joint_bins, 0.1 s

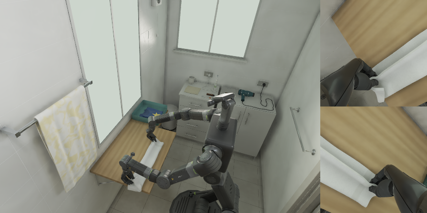R joints 64 21 -78 49 71 -76 26, 527 -193 38, -61 -2 -79, 79 2 -61, 0, tips 15 40 125, 21 52 126, 3 49 126, -13 47 122, -27 49 109. L joints 44 12 -15 53 19 -95 6, 516 249 37, -61 -2 -79, -79 -2 61, 0, tips 14 -39 126, 21 -53 126, 2 -48 125, -13 -47 121, -28 -49 109. Torso joints 390. Base. Camera 29 1005 1356, 29 -76 -58, -93 -38 3

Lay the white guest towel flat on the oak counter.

128 126 129 122 130 128 124 0 128 128 128 128 128 128 128 128 128 128 128 128 128 128 128 130 127 127 124 127 129 128 0 128 128 128 128 128 128 128 128 128 128 128 128 128 128 128 128 128 128 128
